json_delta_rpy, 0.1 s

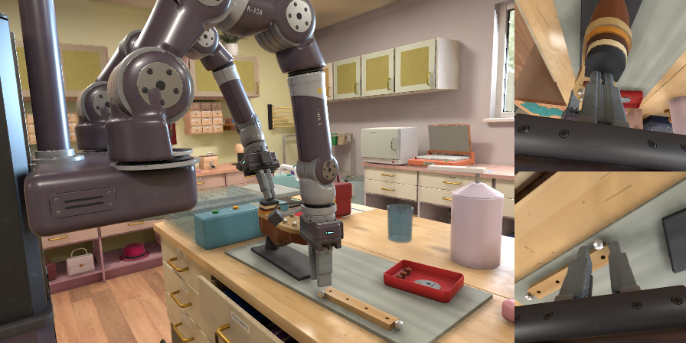R 373 -202 860, 1 0 -100, 33 94 0, 24. L 446 76 975, -5 -50 -86, 100 -8 0, 2. Base. Camera -96 -712 1178, 53 83 -14, 84 -54 -5

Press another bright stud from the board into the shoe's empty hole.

{"right": {"position": {"x": -0.6, "y": -0.8, "z": -5.7}, "grip": 0.23}, "left": {"grip": 0.07}}
